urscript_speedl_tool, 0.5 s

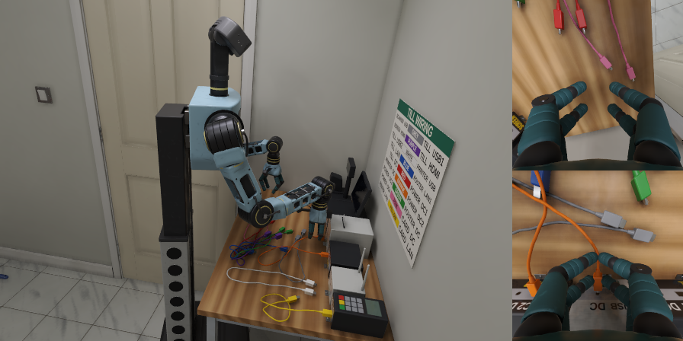R 283 751 1053, 1 100 -1, 16 1 99, 0, tips 19 -7 131, 19 9 130, -19 13 128, -19 -12 128. L 112 696 1338, 0 100 0, -89 0 46, 30, tips 18 23 131, 19 -23 131, -19 -23 131, -19 23 131. Base. Camera 798, 2 41 91, 100 -6 0

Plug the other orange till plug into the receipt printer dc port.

speedl(in_tool([-0.009, -0.001, -0.002, 0.00, 0.00, 0.00]), a=5) # right
rq_move(255) # right
set_thumb([0.000, 0.000, 0.000]) # right
set_index([0.000, 0.000, 0.000]) # right
set_middle([0.000, 0.000, 0.000]) # right
set_ring([0.000, 0.000, 0.000]) # right
speedl(in_tool([0.000, 0.000, 0.000, 0.00, 0.00, 0.00]), a=5) # left
rq_move(186) # left
set_thumb([0.000, 0.000, 0.000]) # left
set_index([0.000, 0.000, 0.000]) # left
set_middle([0.000, 0.000, 0.000]) # left
set_ring([0.000, 0.000, 0.000]) # left
set_base([0.000, 0.000, 0.000])
